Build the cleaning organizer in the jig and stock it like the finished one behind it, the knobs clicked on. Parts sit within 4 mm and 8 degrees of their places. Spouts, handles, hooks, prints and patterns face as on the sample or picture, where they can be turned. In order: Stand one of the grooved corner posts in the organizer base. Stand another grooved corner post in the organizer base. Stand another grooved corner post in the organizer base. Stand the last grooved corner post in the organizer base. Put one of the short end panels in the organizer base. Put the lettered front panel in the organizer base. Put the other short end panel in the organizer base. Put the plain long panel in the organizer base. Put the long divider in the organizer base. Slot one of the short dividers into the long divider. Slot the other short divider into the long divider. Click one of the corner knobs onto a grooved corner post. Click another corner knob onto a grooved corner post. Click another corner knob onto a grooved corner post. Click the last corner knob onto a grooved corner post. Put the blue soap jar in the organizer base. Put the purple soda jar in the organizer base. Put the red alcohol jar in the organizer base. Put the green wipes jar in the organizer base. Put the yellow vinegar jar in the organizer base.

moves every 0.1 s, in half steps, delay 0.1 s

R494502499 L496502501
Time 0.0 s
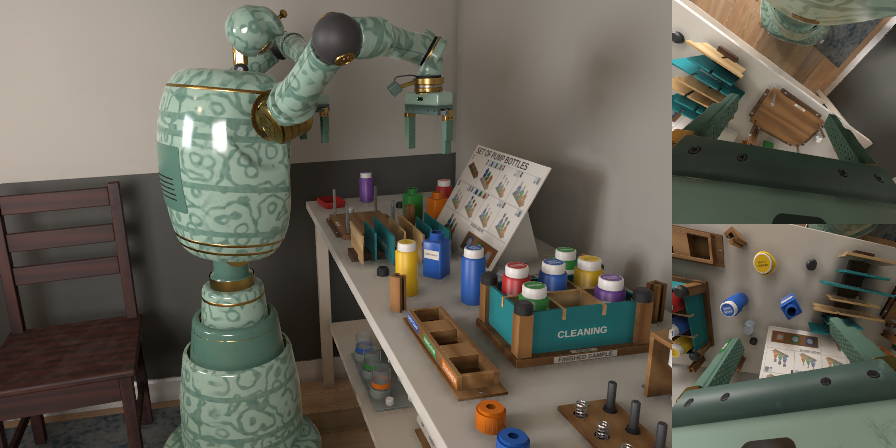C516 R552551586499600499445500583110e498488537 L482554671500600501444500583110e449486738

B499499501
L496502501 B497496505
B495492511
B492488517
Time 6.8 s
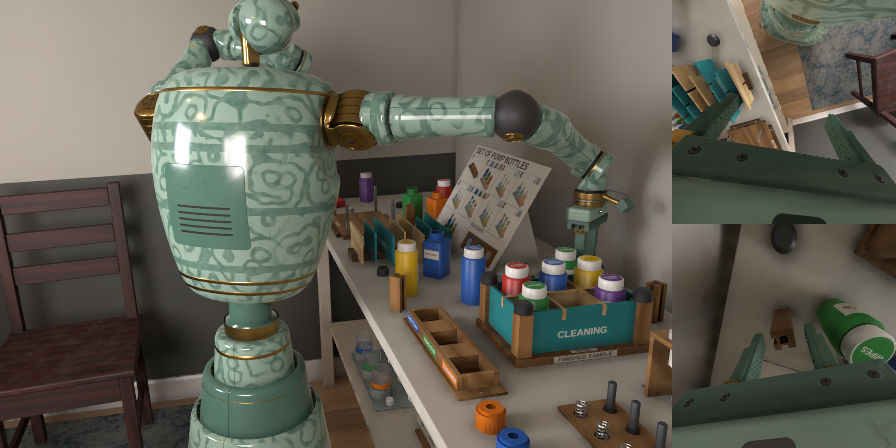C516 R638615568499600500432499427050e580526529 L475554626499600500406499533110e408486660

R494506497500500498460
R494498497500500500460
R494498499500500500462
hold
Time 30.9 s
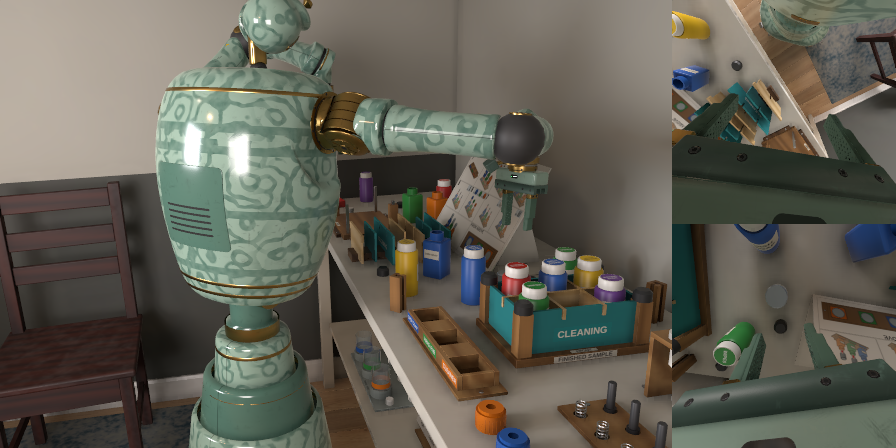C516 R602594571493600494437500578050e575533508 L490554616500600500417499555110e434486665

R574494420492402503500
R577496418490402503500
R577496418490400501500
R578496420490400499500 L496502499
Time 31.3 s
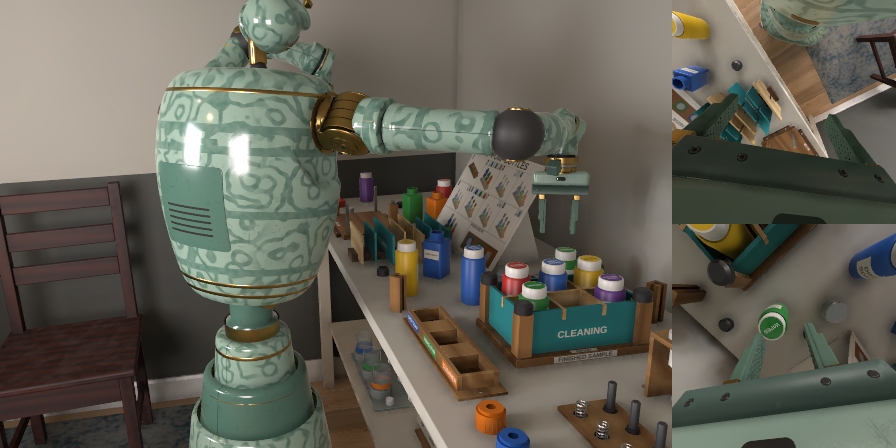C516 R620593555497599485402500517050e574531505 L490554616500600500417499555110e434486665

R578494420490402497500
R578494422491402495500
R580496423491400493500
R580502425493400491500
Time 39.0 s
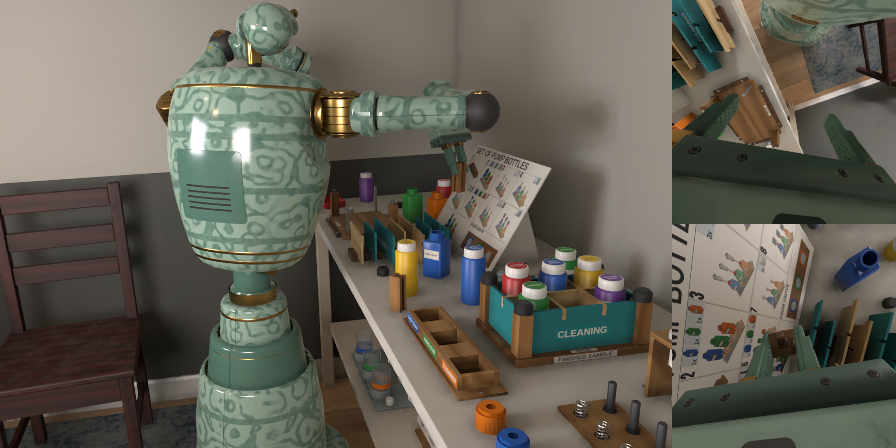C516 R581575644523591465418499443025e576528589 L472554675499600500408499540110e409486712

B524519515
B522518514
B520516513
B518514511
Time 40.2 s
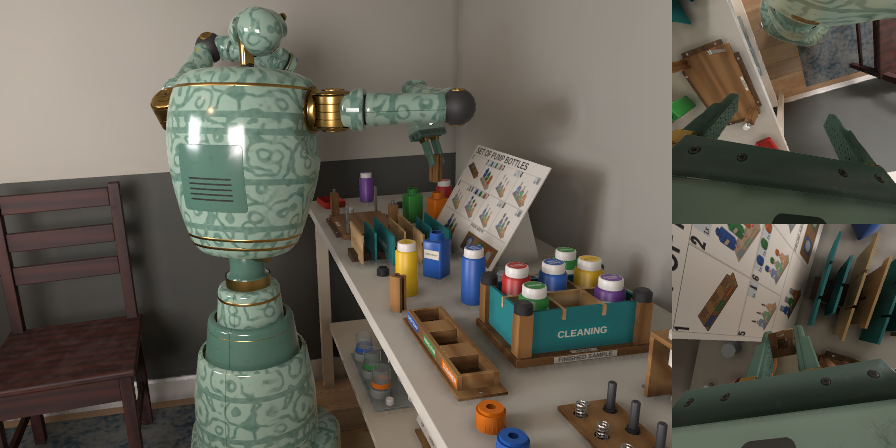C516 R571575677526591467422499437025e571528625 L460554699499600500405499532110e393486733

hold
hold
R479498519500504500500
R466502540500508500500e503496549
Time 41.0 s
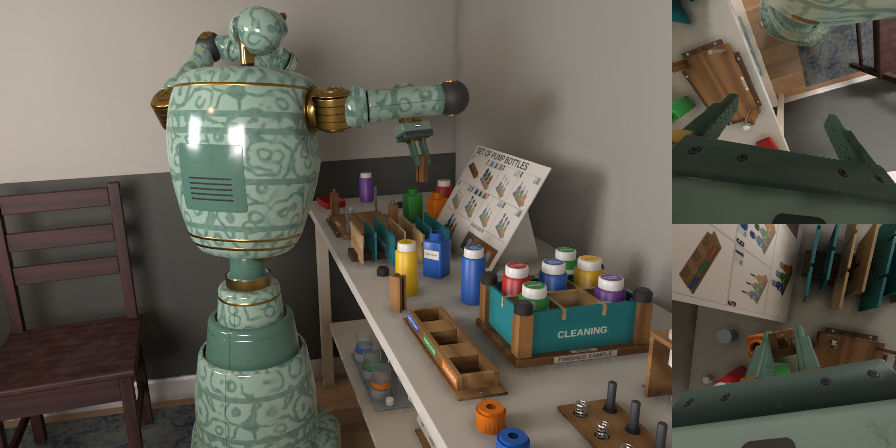C516 R561578693523590463415500447025e570523642 L460554699499600500405499532110e393485733

R421518612502524500500
R419516614502524500500
R417518609502524500500
R419518610502524500500
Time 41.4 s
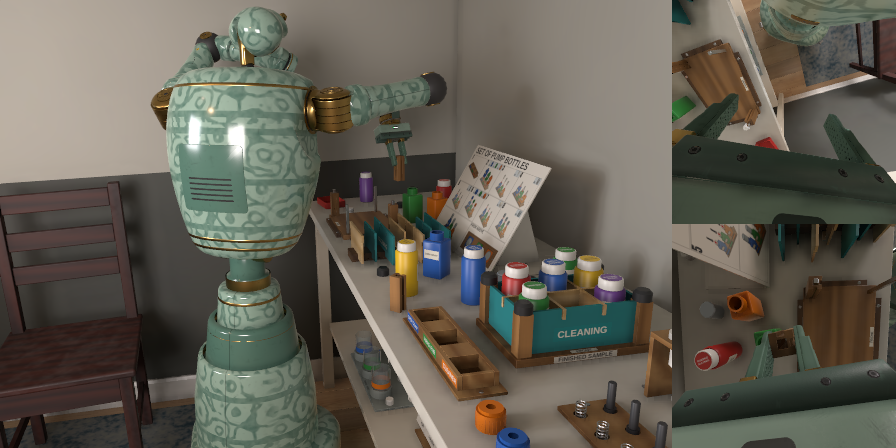C516 R545581717516590459407500463025e560519669 L460554699499600500405499532110e393486733

R426518602502522500500
R434516589502518500500
R450512564502514500500
R466508540502508500500
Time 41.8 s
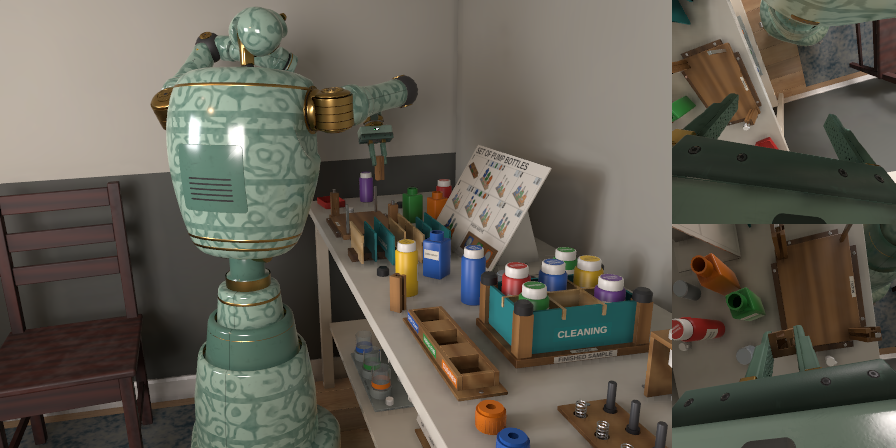C516 R532584736511590457403500476025e542521690 L460554699499600500405499532110e393485733

R481506517
hold
hold
R494500497
R494500497500502500500
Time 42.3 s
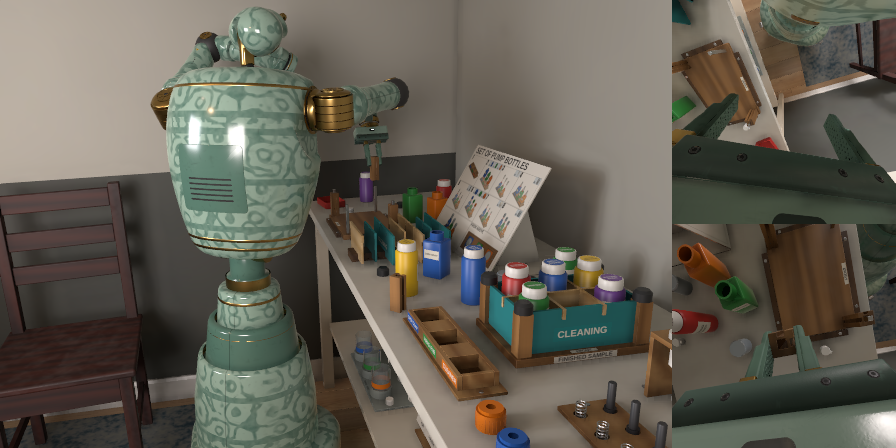C516 R528585741509590457402501480025e536523695 L460554699499600500405499532110e393486733

hold
R499502496
R499504494
R499510492
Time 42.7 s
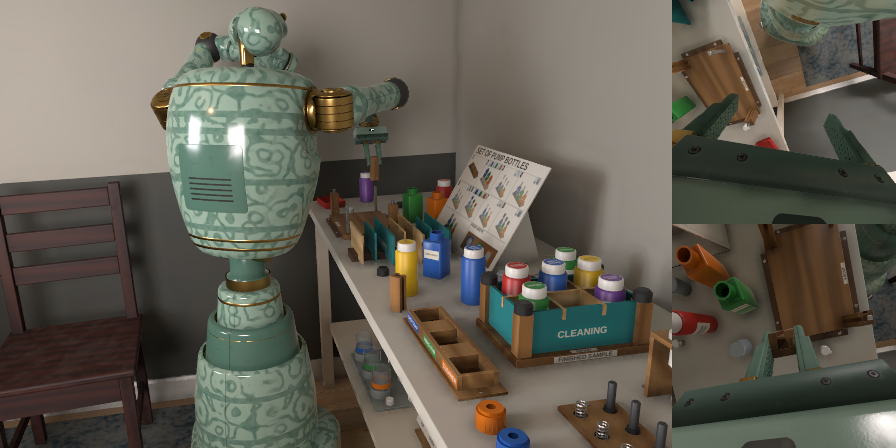C516 R528585741509590457402501481025e536523695 L460554699499600500405499532110e393486733

R497516493
R496520497
R496520499
R496518497502500500500
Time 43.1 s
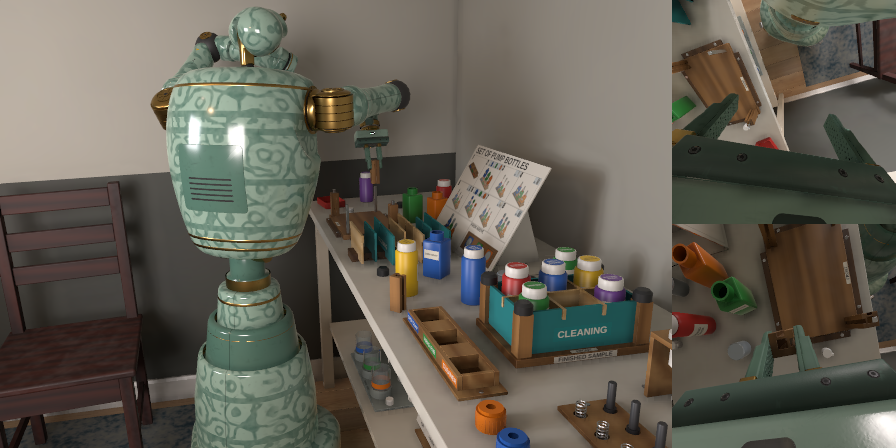C516 R528589740509590457402500481025e537525694 L460554699499600500405499532110e393486733

R496516497
R496512497
hold
hold
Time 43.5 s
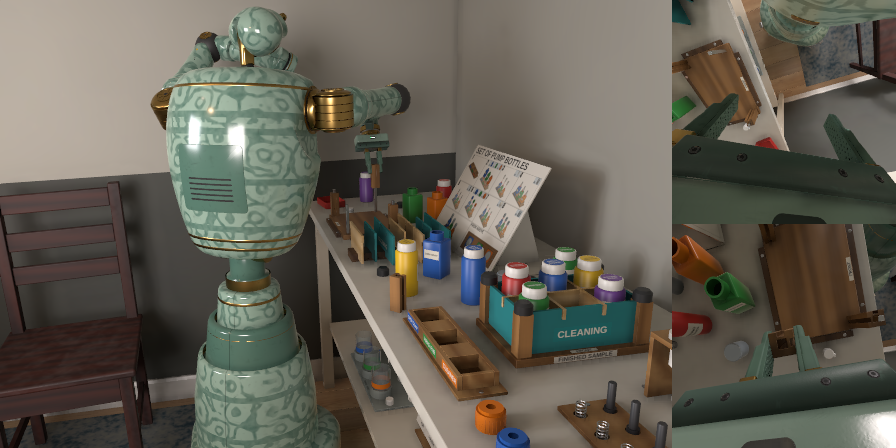C516 R528592741509590458402500481025e537527694 L460554699499600500405499532110e393486733

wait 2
R496500497
hold
R497500495
R497500495
hold
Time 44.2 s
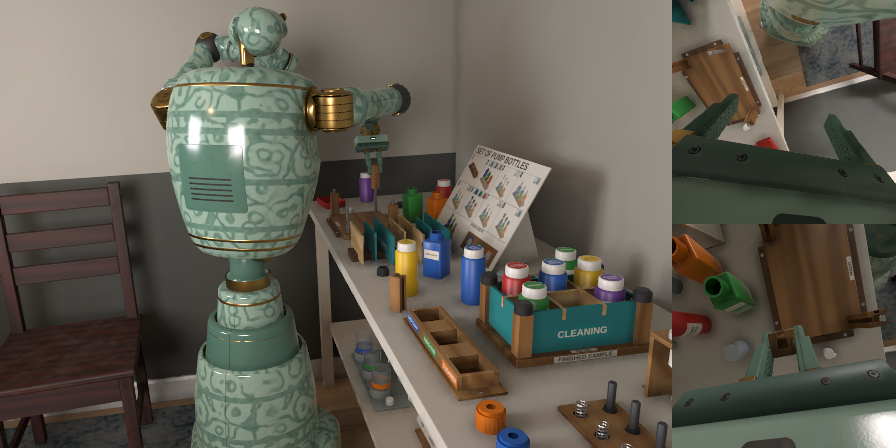C516 R529592740509590458402500481025e538527694 L460554699499600500405499532110e393486733

hold
R497520495498500500500
R497542495
R497562495
R497572495
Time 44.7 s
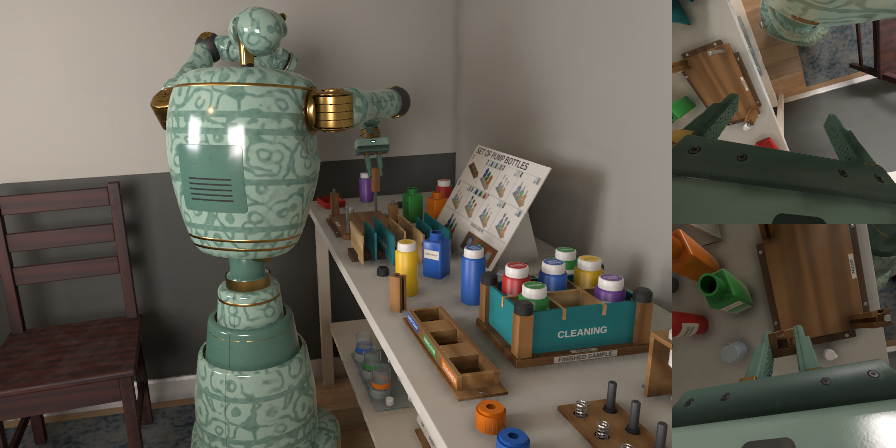C516 R529596740508590458402500481025e537530694 L460554699499600500405499532110e393486733

R497568495
R497556495
R497540495
R497528495
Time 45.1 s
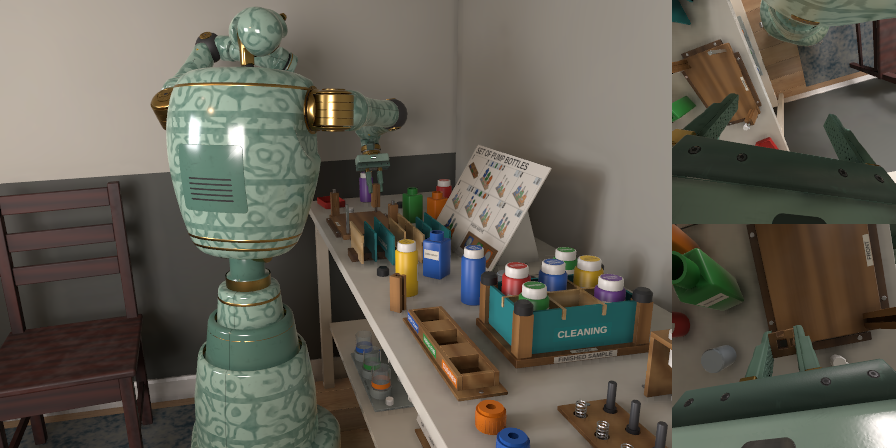C516 R529609741508590457402500481025e535539695 L460554699499600500405499532110e393486733

hold
hold
hold
R497502495498500500515
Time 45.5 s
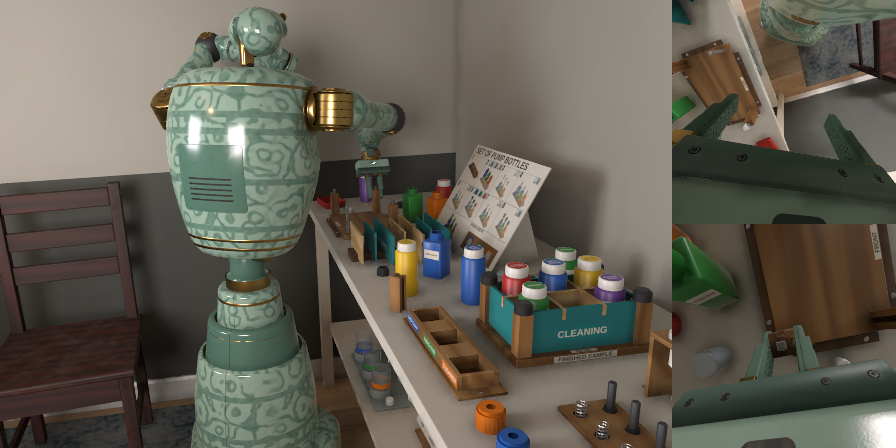C516 R529613741508590457402500481025e534541695 L460554699499600500405499532110e393486733

hold
hold
hold
R494488497
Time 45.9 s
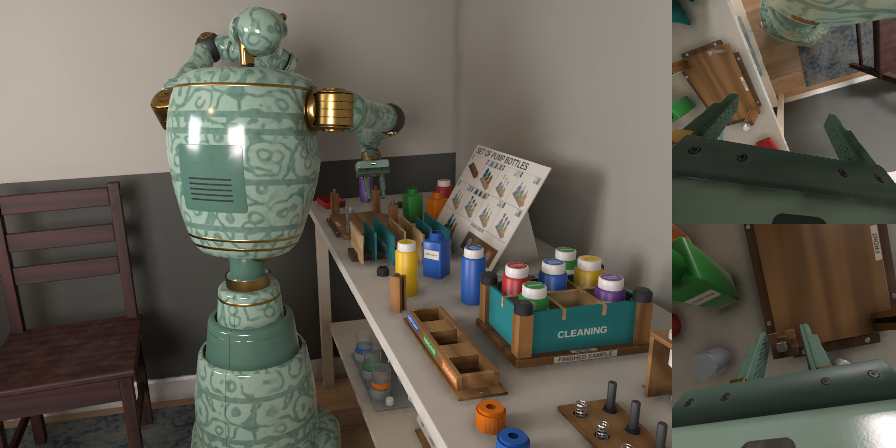C516 R529614740508590457402500481040e533541696 L460554699499600500405499532110e393486733

R494472497
R494448497504500501500
R493426495510500501500
R486416488522500503500
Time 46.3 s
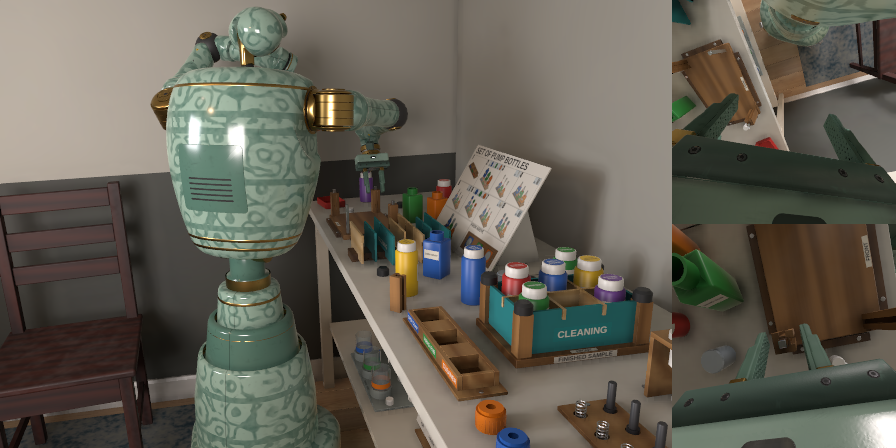C516 R528606740508591458402500481040e536538695 L460554699499600500405499532110e393486733

R475424480537500507500
R471436478545500509500
R473446480543500508500
R476458484533500507500
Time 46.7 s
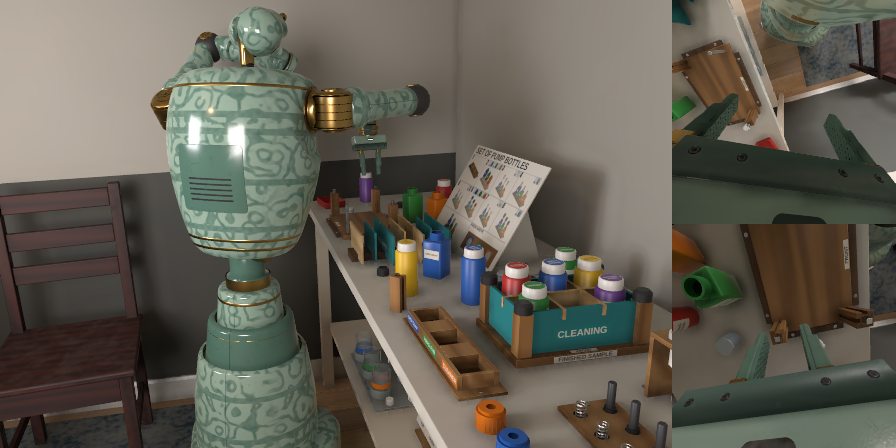C516 R525593737504598480402501480040e550527683 L460554699499600500405499532110e393486733

R481470489523500505500
R487484492514500504500
hold
hold
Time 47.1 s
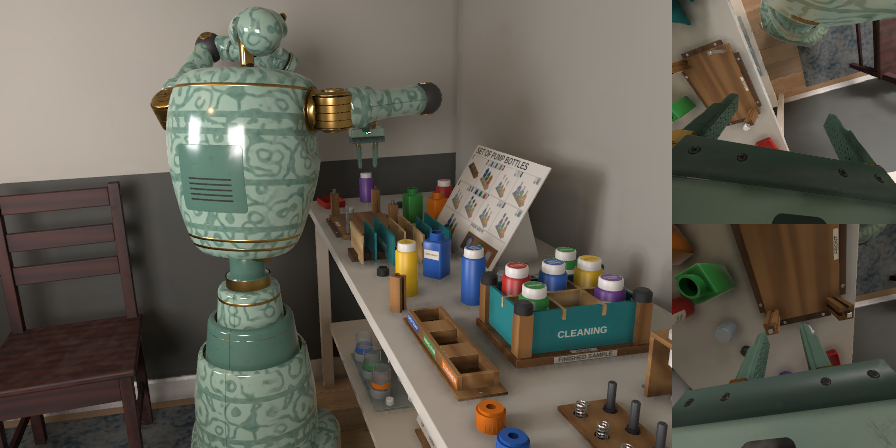C516 R522586734500600500402500480040e557525674 L460554699499600500405499532110e393486733

R496500499
hold
B499499497
B494494487
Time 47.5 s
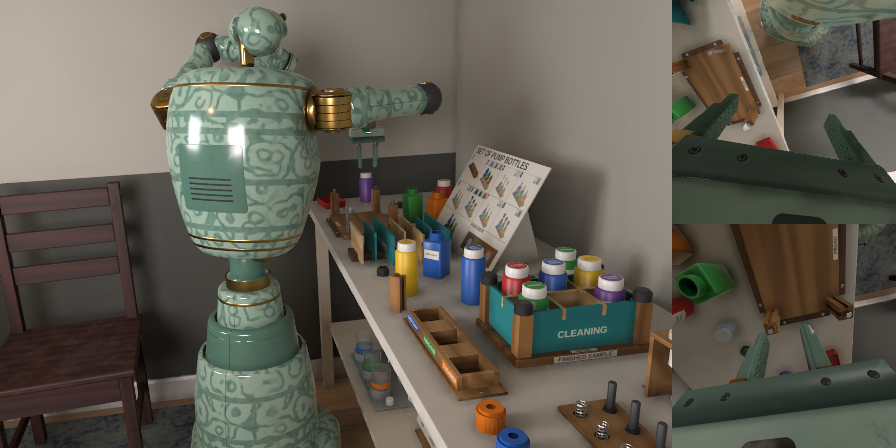C516 R522585734500600500402500480040e558525674 L460554699499600500405499532110e393486733

B488488473
B482483459
B476478447
B471474438
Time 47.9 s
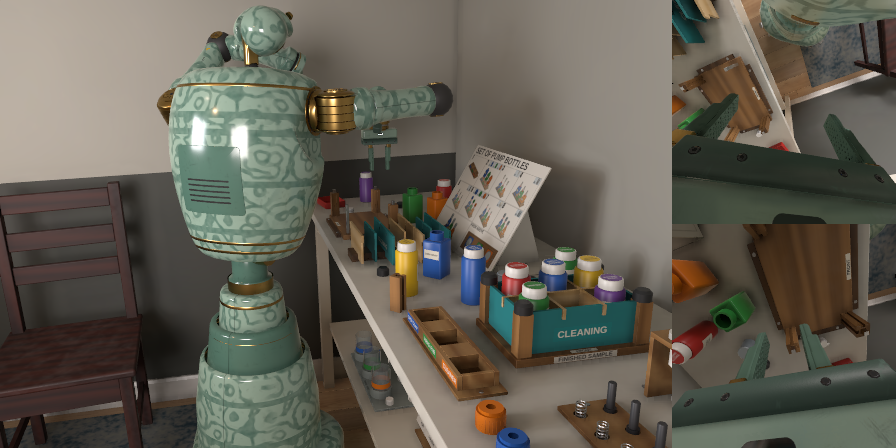C516 R534586718500600499401500489040e563525659 L469554689500600500409499541110e403486729

B468471431
B467471428
B467471428
B468471430
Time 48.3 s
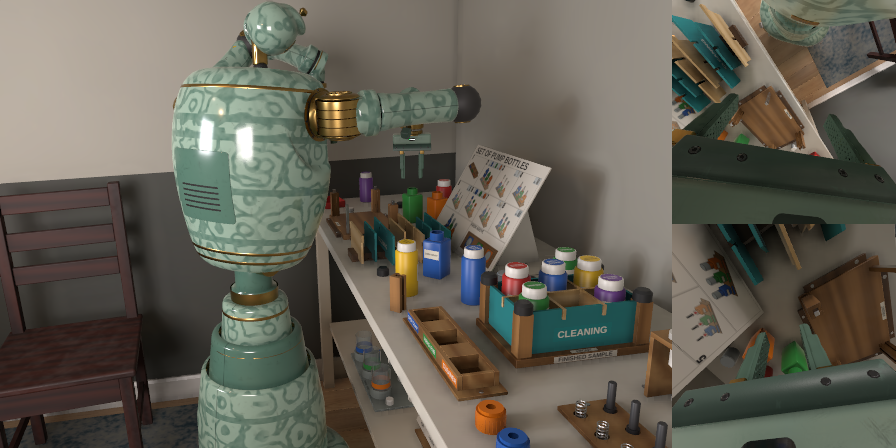C516 R555586678500600500400500510040e571525616 L486554662499600500419499559110e429486716

B470473436
B474477444
B480482456
B486487469
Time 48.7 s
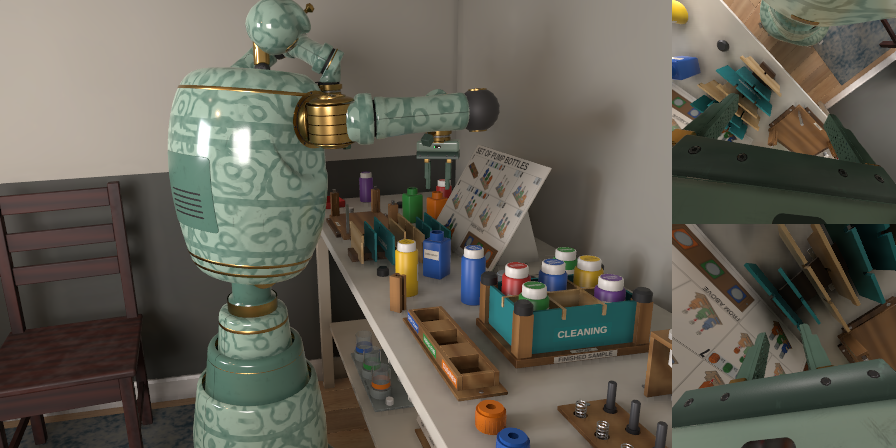C516 R567585639500600500404500528040e571525574 L496554636499600501431499572110e450486699

B492493483
B497496491
L495502503 B498492487
B496484474
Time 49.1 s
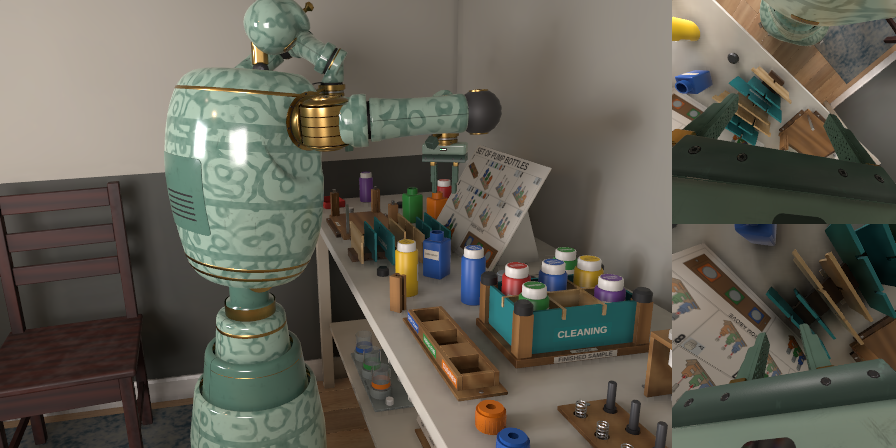C516 R569585629500600500405500533040e569525560 L498554630500600501435499576110e457486693

B493476460
B491470449
B489464440
B487461433
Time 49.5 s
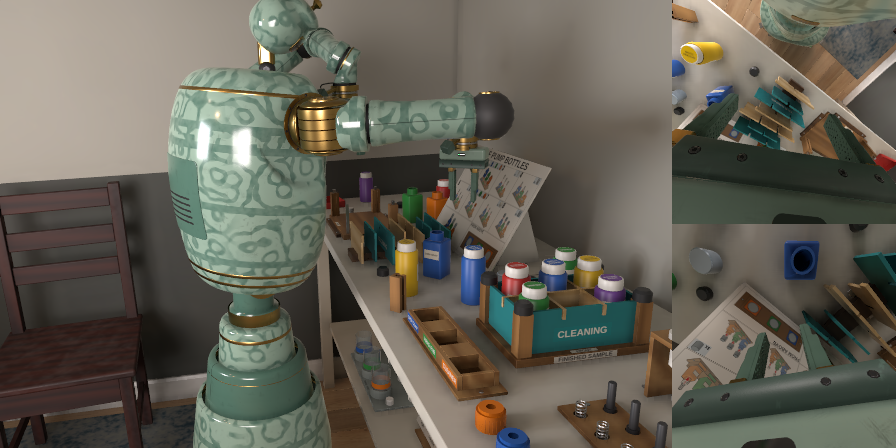C516 R578586602500600500410500544040e569525537 L507554611500600501445499583110e472486681

B486459429
B485458429
B486460433
B487462436
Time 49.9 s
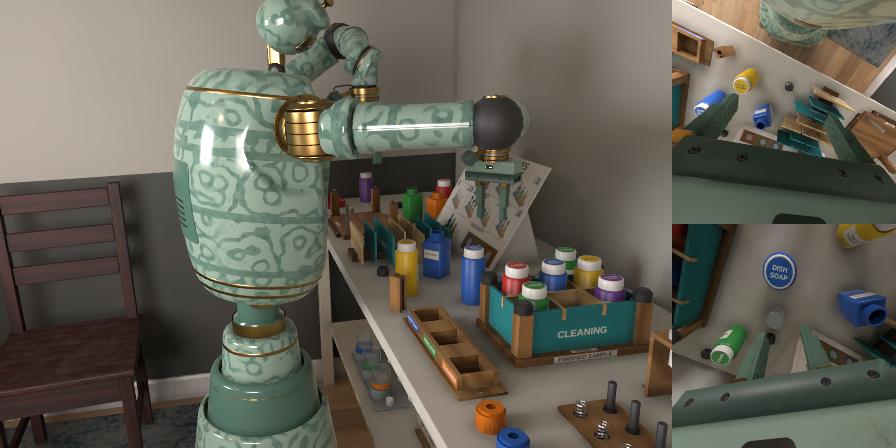C516 R584586559499600499421500562040e562525492 L518555583500600500463500593110e497484653

B489466443
B492472454
B495481467
B497489480
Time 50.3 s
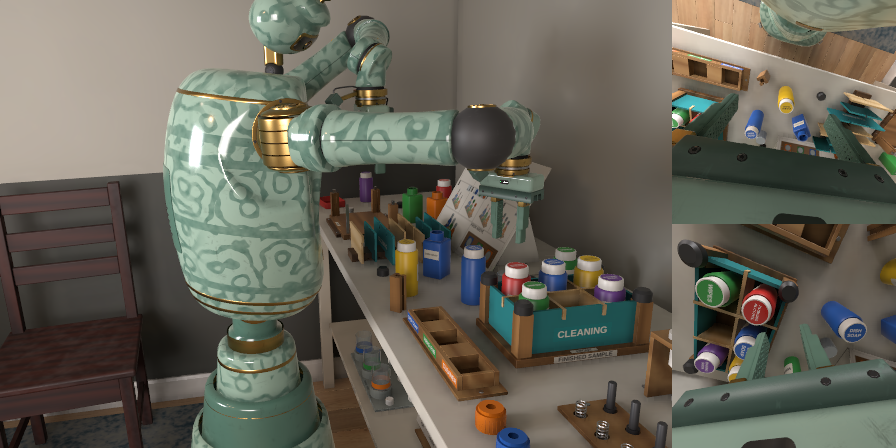C516 R582586521499600500432500573040e548526456 L520554555500600501478499598110e513484626

hold
hold
hold
hold
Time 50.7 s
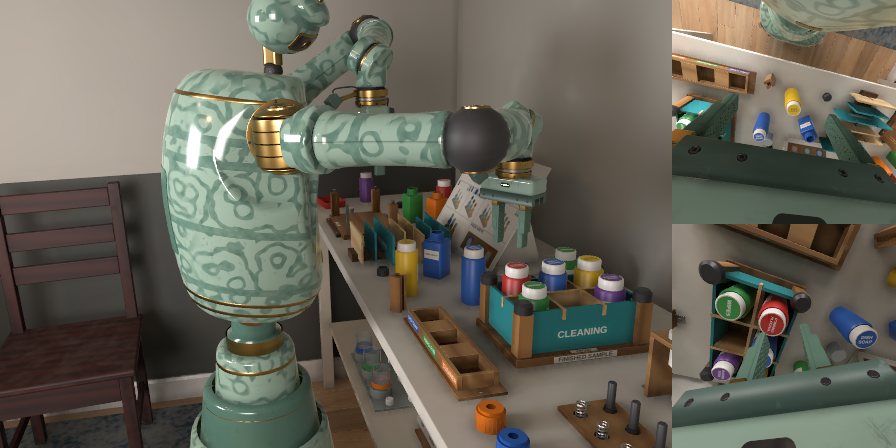C516 R581585517500600500434500575040e545525450 L520554552500600501480499598110e515484621

hold
hold
R496500501
hold
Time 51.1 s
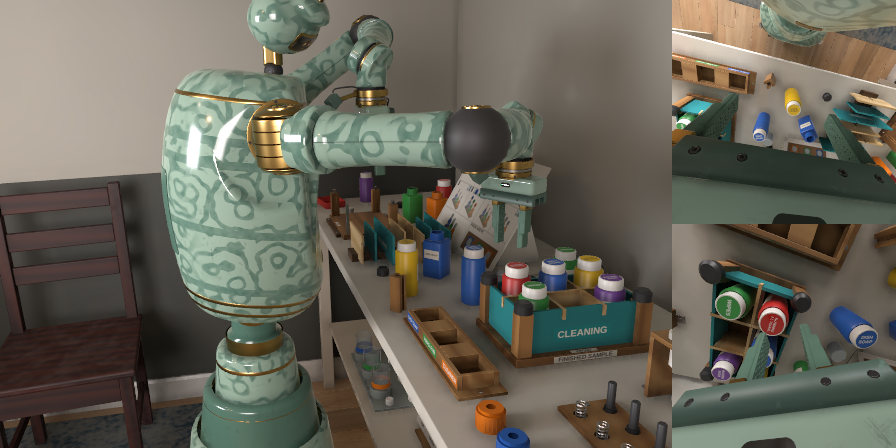C516 R581585516499600500434500575040e545525450 L519554552500600501480499598110e515484621

hold
hold
L496502501 B500501497
B499506485
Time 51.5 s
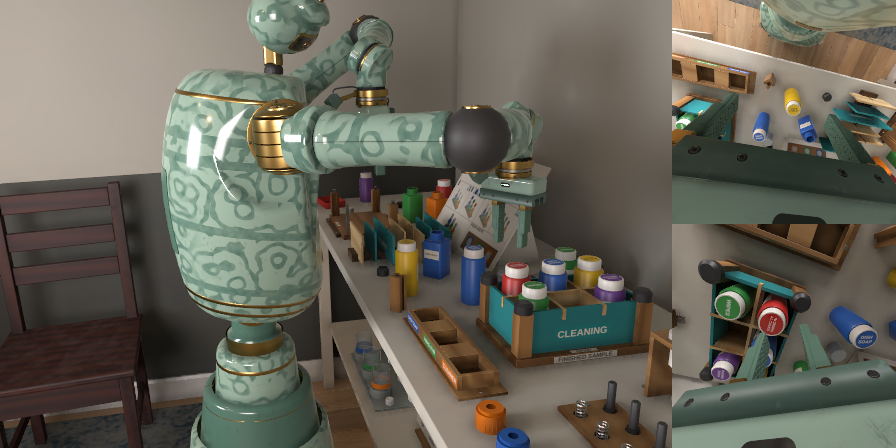C516 R581585517499600500434500575040e545525450 L520554552500600501480499598110e515484621

B498513468
R494500499 B497520452
B497525441
B497526438
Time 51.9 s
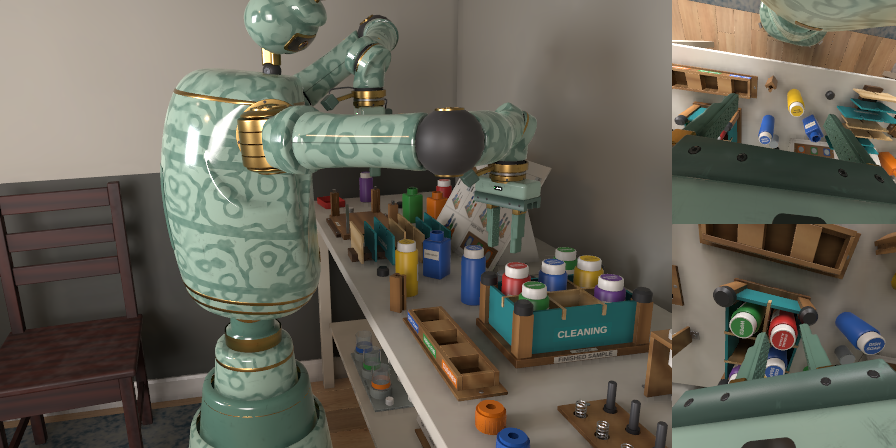C516 R577586510499600500440500580040e535525447 L518554551500600501488499599110e520484620

B497523443
B498518455
B496511469
hold
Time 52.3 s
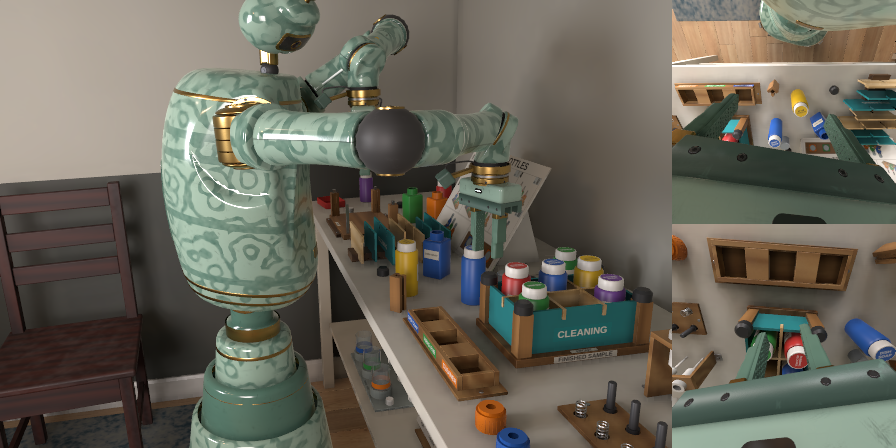C516 R566585501500600499454501589040e517526444 L516554552500600500505500600110e529484617

hold
hold
hold
hold
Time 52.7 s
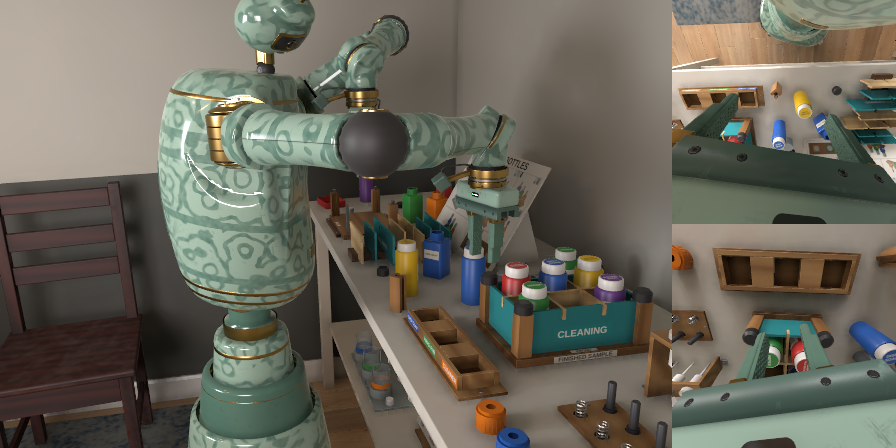C516 R565586498499600500456500590040e512527442 L515554549500600501507499600110e530485613

hold
hold
hold
hold
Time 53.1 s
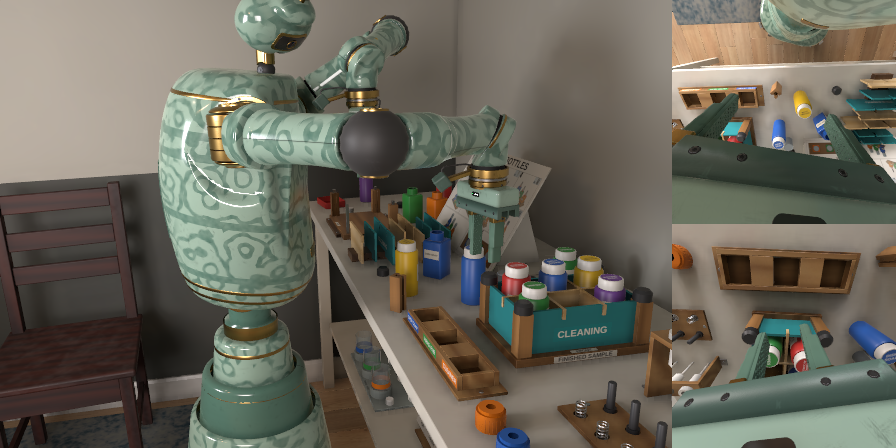C516 R565585498499600500456500590040e512527443 L515554549500600500507500600110e530485613

hold
L496502497
L505502495500504500500
L532502488498514500500
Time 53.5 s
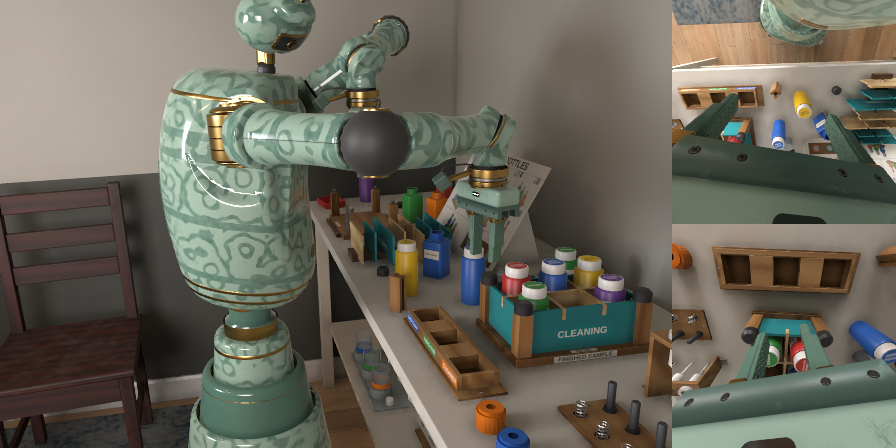C516 R565585498499600500456500590040e512527443 L515555549500600500507500600110e530485613

L571504486496528499500e542566546
L607512489494540499500e553596554
L627528502496544497500e549604556
R496502497e523500524 L623540518502540498500e539604552
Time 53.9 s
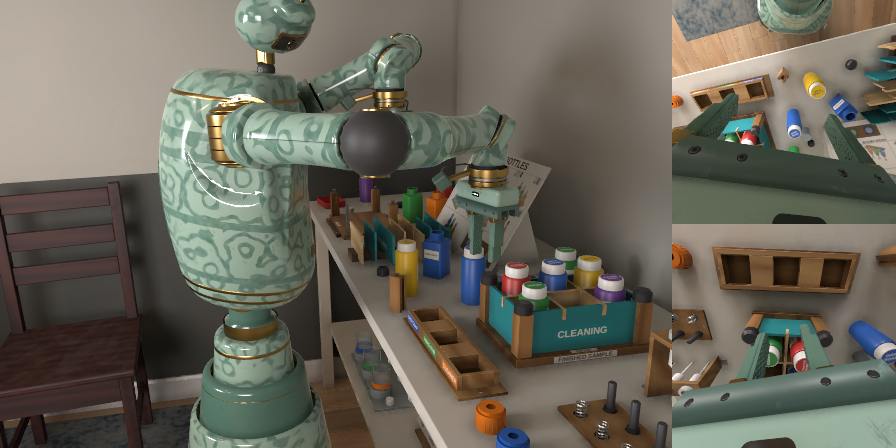C516 R565585498500600500456500590040e512527443 L532556548500600497529503596110e536495616

L594540524504530499500e528588546
L552528518504518499500e515556539
L519512507
hold
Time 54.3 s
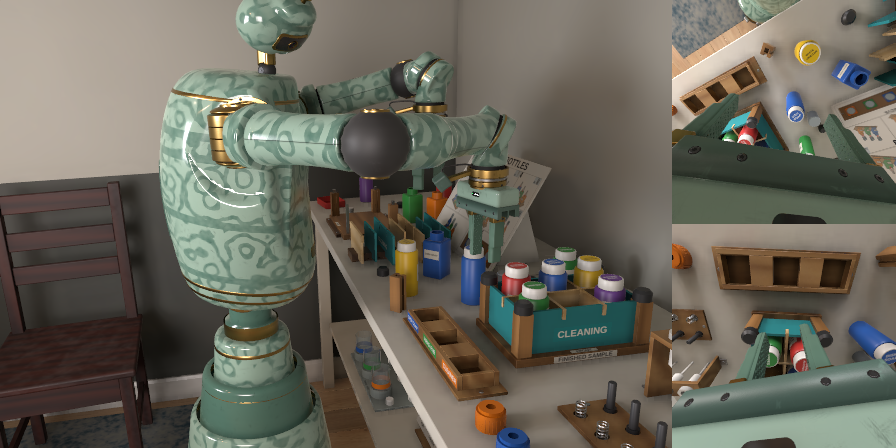C516 R565585498499600500456500590040e512527442 L549563552499600500546501589110e541510620

hold
hold
hold
hold
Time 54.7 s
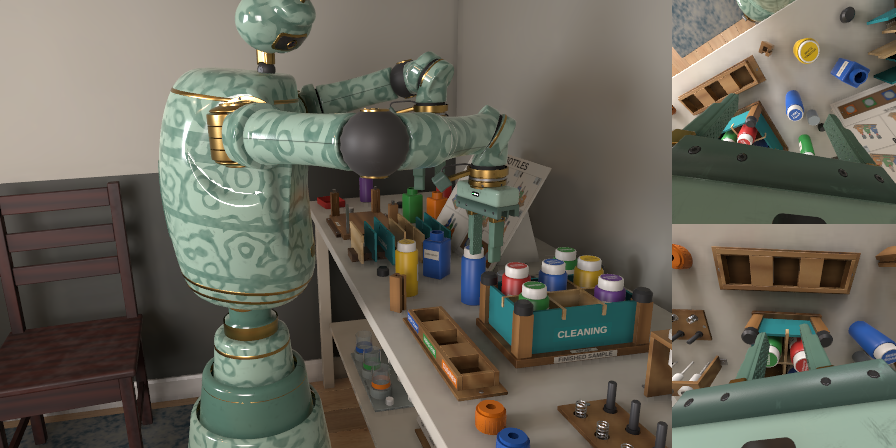C516 R565585498499600500456500590040e512527443 L549563553500600500547500588110e541510620

L495500493
L495500493
hold
hold
